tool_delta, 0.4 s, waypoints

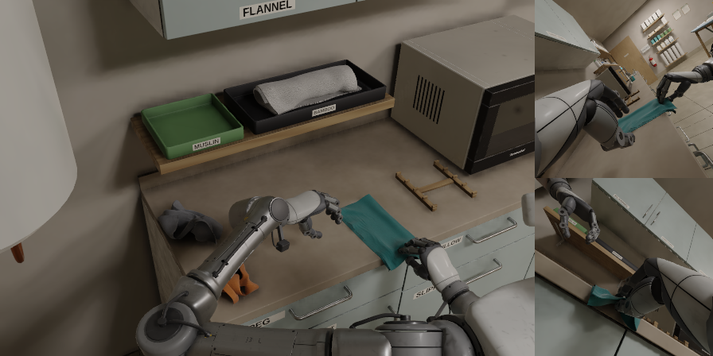R 341 988 986, -41 43 81, -19 -90 38, 0, tips 17 40 135, 25 55 136, 6 53 136, -12 52 132. L 136 893 981, 45 85 28, -72 53 -45, 40, tips 14 -23 134, 25 -78 135, 7 -79 136, -11 -79 131. Base. Camera 996, 0 61 80, 100 1 0

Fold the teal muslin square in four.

R500508493507500500501t502521492i497488495m500492496r500500500 L500500500500500500499t500499500i500500500m500500500r500500500 B500500500
